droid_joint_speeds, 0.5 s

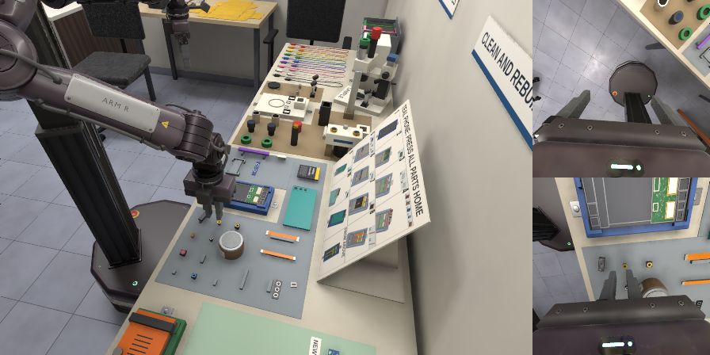R joints -28 41 -1 87 -48 -40 1, 246 -401 49, 0 0 -100, 85 -53 0, 17. L joints -32 12 -18 130 1 -97 20, 268 148 237, 0 0 -100, 0 -100 0, 110. Torso joints 945. Base. Camera 200 -932 652, 24 70 -68, 95 -31 2

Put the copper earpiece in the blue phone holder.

[-0.33, 0.05, 0.05, 0.01, 0.26, 0.21, -0.15, 0.85, 0.00, 0.00, 0.00, 0.00, 0.00, 0.00, 0.00, 0.00, 0.001, 0.000, 0.000, 0.000]
